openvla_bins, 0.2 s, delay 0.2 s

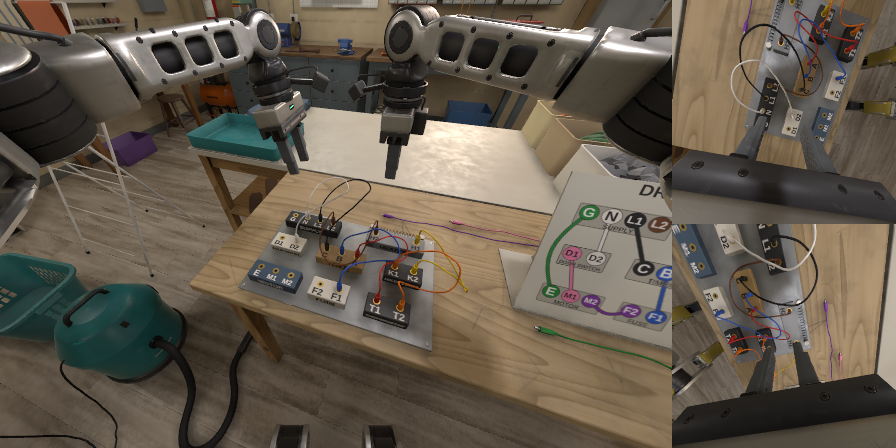R 115 -114 458, 3 73 68, 32 -65 68, 26. L -81 -134 482, 21 74 64, -25 67 -70, 48. Base. Head 0 45. Camera 1295, 0 -71 -71

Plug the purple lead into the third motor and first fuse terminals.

151 124 130 128 117 85 61 132 132 123 133 128 147 115 128 128 128 128 128
